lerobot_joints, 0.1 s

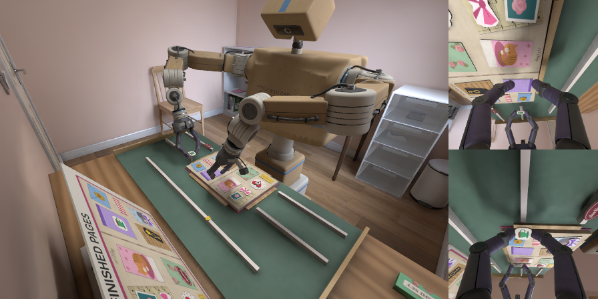R joints 102 44 -110 106 -53 14 -24, 399 -190 57, 1 42 -91, -100 3 0, 25, tips 0 -21 146, 0 20 147. L joints 96 12 -100 89 -56 7 -12, 416 3 66, 3 -43 -90, 100 0 4, 29, tips 0 23 145, 0 -23 146. Torso joints 444. Base. Camera 798 448 524, -58 -63 -52, -74 67 2
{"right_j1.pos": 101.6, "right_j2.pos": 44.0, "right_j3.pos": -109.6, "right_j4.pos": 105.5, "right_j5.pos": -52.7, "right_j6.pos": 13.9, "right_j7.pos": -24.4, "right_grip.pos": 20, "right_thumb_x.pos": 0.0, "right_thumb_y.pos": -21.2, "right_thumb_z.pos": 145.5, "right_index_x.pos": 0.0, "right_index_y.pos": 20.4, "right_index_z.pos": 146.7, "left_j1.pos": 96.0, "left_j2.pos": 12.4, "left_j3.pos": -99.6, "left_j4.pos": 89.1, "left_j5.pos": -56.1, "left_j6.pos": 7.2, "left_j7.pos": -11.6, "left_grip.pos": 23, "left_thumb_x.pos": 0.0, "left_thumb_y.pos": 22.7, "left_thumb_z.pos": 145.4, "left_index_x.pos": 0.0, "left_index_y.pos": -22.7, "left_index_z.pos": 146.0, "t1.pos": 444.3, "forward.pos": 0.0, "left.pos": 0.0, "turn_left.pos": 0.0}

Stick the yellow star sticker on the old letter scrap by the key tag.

{"right_j1.pos": 100.6, "right_j2.pos": 39.2, "right_j3.pos": -107.7, "right_j4.pos": 106.0, "right_j5.pos": -52.6, "right_j6.pos": 11.6, "right_j7.pos": -18.9, "right_grip.pos": 8, "right_thumb_x.pos": 0.0, "right_thumb_y.pos": -19.2, "right_thumb_z.pos": 144.9, "right_index_x.pos": 0.0, "right_index_y.pos": 16.4, "right_index_z.pos": 145.7, "left_j1.pos": 96.2, "left_j2.pos": 15.2, "left_j3.pos": -100.4, "left_j4.pos": 82.3, "left_j5.pos": -56.3, "left_j6.pos": 10.6, "left_j7.pos": -14.6, "left_grip.pos": 21, "left_thumb_x.pos": 0.0, "left_thumb_y.pos": 21.7, "left_thumb_z.pos": 145.4, "left_index_x.pos": 0.0, "left_index_y.pos": -19.7, "left_index_z.pos": 146.0, "t1.pos": 444.3, "forward.pos": 0.0, "left.pos": 0.0, "turn_left.pos": 0.0}
